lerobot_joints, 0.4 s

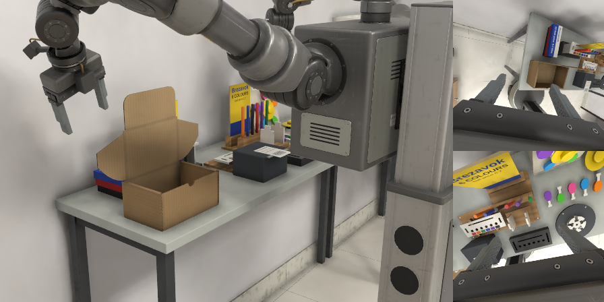R joints 125 34 -125 98 -72 26 149, 542 -310 207, 0 0 -100, 0 -100 0, 110. L joints 9 119 -7 113 -54 39 130, 398 498 280, 25 -35 -90, 2 -93 36, 84. Torso joints 638. Base. Camera -533 1086 537, 65 -70 -30, -73 -68 0
{"right_j1.pos": 124.9, "right_j2.pos": 34.3, "right_j3.pos": -125.3, "right_j4.pos": 98.0, "right_j5.pos": -72.2, "right_j6.pos": 26.1, "right_j7.pos": 148.9, "right_grip.pos": 100, "left_j1.pos": 9.0, "left_j2.pos": 119.2, "left_j3.pos": -6.8, "left_j4.pos": 112.9, "left_j5.pos": -53.8, "left_j6.pos": 38.8, "left_j7.pos": 130.1, "left_grip.pos": 76, "t1.pos": 637.8, "forward.pos": 0.0, "left.pos": 0.0, "turn_left.pos": 0.0}

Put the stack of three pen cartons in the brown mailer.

{"right_j1.pos": 124.7, "right_j2.pos": 34.2, "right_j3.pos": -125.3, "right_j4.pos": 97.9, "right_j5.pos": -72.1, "right_j6.pos": 26.0, "right_j7.pos": 148.9, "right_grip.pos": 100, "left_j1.pos": 40.9, "left_j2.pos": 103.6, "left_j3.pos": -41.5, "left_j4.pos": 108.6, "left_j5.pos": -33.2, "left_j6.pos": 42.9, "left_j7.pos": 136.1, "left_grip.pos": 76, "t1.pos": 638.7, "forward.pos": 0.0, "left.pos": 0.0, "turn_left.pos": 0.0}
